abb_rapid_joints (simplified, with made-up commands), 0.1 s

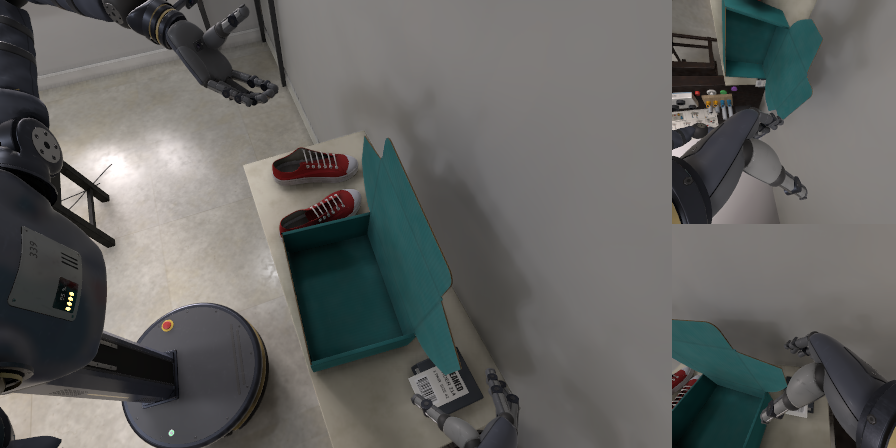R joints 56 35 -8 67 72 -82 18, 677 -312 378, 0 72 -70, 100 0 1, 96, tips 15 -12 123, 21 106 124, 4 106 125, -13 107 122, -28 104 102. L joints 3 111 17 128 -59 19 11, 506 215 596, 79 -51 33, -14 38 92, 96, tips 15 12 123, 21 -106 124, 4 -106 125, -13 -107 122, -28 -104 102. Torso joints 745. Base. Camera 496 -300 950, 13 47 -88, 97 -26 0
T_ROB_R: MoveAbsJ [55.8,35.1,-7.6,67.5,72.0,-82.2,17.6], v10, fine, tool0;
T_ROB_R: g_MoveTo 96.0;
T_ROB_R: Set_thumb [15.0,-12.1,123.0];
T_ROB_R: Set_index [21.1,105.7,124.2];
T_ROB_R: Set_middle [4.0,106.4,125.3];
T_ROB_R: Set_ring [-12.5,106.7,121.6];
T_ROB_R: Set_little [-28.1,104.4,102.2];
T_ROB_L: MoveAbsJ [3.1,110.7,17.0,127.6,-58.9,19.0,11.2], v10, fine, tool0;
T_ROB_L: g_MoveTo 96.0;
T_ROB_L: Set_thumb [15.1,12.0,123.1];
T_ROB_L: Set_index [21.1,-105.7,124.2];
T_ROB_L: Set_middle [3.9,-106.2,125.3];
T_ROB_L: Set_ring [-12.6,-106.9,121.5];
T_ROB_L: Set_little [-28.1,-104.4,102.2];
Set_torso [745.2];
Set_base [0.0,0.0,0.0];

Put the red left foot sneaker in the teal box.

T_ROB_R: Set_thumb [14.9,-12.0,123.1];
T_ROB_R: Set_index [21.1,105.6,124.3];
T_ROB_R: Set_middle [3.9,106.3,125.3];
T_ROB_R: Set_ring [-12.6,106.7,121.6];
T_ROB_L: MoveAbsJ [3.4,101.9,13.1,125.8,-49.4,5.1,16.3], v400, fine, tool0;
